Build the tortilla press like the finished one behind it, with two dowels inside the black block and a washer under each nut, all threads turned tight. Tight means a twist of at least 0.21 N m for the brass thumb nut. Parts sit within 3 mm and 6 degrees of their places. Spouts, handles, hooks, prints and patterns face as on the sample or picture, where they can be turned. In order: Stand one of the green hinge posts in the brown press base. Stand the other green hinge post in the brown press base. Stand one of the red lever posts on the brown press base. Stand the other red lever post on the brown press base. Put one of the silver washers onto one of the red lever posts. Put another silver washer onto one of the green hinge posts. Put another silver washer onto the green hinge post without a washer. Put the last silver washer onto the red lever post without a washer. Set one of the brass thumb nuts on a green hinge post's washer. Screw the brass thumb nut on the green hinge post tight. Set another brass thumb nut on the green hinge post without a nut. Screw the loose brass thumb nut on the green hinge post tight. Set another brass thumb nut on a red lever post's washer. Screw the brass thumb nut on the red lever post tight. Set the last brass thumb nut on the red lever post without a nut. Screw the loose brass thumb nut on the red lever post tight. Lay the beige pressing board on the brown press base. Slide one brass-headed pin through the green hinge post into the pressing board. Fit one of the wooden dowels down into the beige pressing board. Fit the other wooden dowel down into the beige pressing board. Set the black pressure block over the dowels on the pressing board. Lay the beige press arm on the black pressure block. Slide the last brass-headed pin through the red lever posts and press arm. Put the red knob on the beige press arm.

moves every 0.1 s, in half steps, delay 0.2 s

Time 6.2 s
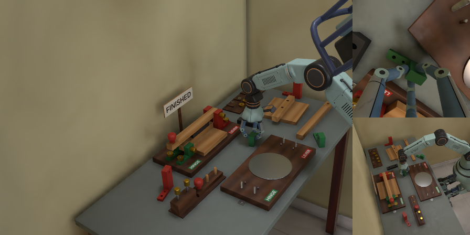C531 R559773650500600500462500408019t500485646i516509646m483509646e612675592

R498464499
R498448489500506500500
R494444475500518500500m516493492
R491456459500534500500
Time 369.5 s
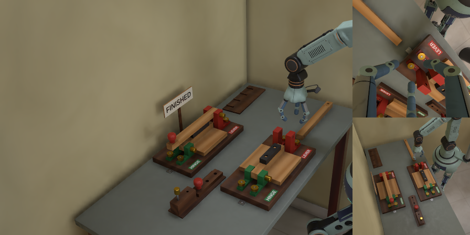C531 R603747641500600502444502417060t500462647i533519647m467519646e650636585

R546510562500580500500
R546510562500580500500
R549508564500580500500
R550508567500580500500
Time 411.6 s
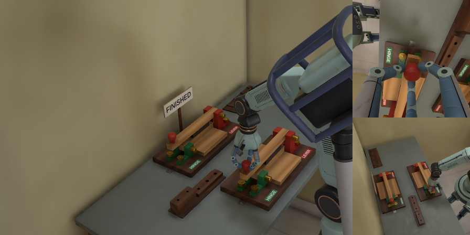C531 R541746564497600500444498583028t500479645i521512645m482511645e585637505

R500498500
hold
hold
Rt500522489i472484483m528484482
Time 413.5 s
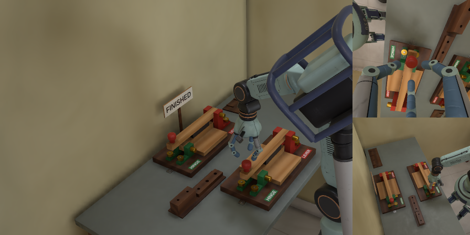C531 R541728564497600500444498583051t500467647i529517647m471517646e590636498

R501438498
R501450498
R501462498
R500478500
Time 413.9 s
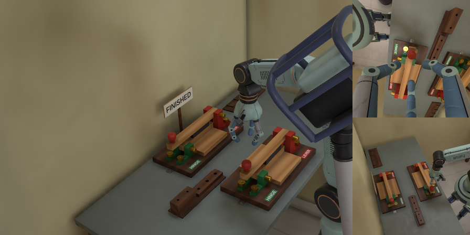C531 R542714564497600500444498583051t500467647i529517647m471517646e592635494

R500492500
R500498500
R500498500
hold
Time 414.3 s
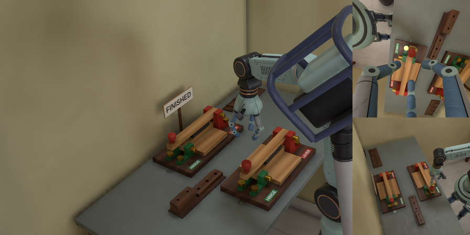C531 R542711564497600500444498583051t500467647i529517647m471517646e593635494

hold
hold
hold
hold
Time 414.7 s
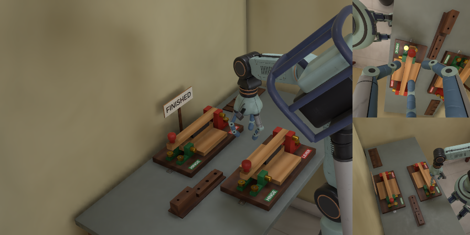C531 R542710564497600500444498583051t500467647i529517647m471517646e593635494

hold
hold
hold
hold
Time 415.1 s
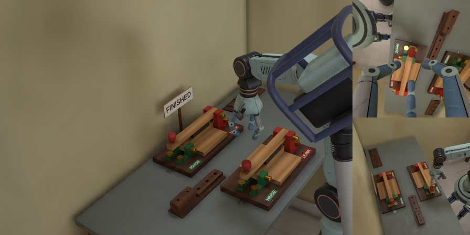C531 R542710564497600500444498583051t500467647i529517647m471517646e593635494

done
